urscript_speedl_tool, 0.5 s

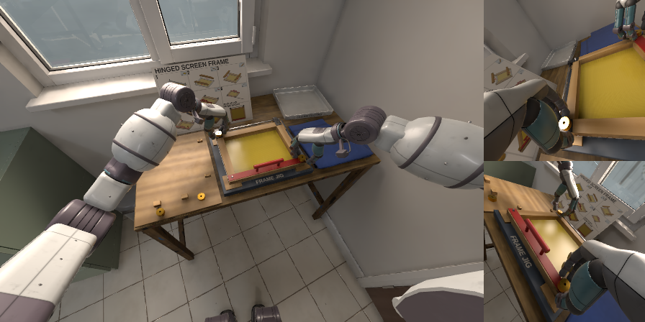R 243 563 436, 2 100 -1, -72 2 69, 35, tips 21 31 153, 34 86 154, 9 86 155. L -106 564 572, 1 100 0, -71 0 -71, 35, tips 21 -30 153, 34 -86 155, 9 -85 154. Base. Head -8 54. Camera 642, 0 80 59, 100 0 0

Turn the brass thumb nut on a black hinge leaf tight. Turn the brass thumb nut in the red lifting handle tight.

speedl(in_tool([-0.002, 0.001, 0.000, -0.01, -0.01, -1.38]), a=5) # right
rq_move(180) # right
set_thumb([0.000, 0.000, 0.000]) # right
set_index([0.000, 0.000, 0.000]) # right
set_middle([0.000, 0.000, 0.000]) # right
speedl(in_tool([0.002, -0.001, 0.000, 0.00, -0.02, -1.35]), a=5) # left
rq_move(180) # left
set_thumb([0.000, 0.000, 0.000]) # left
set_index([0.000, 0.000, 0.000]) # left
set_middle([0.000, 0.000, 0.000]) # left
set_base([0.000, 0.000, 0.000])
set_head([0.00, 0.00])
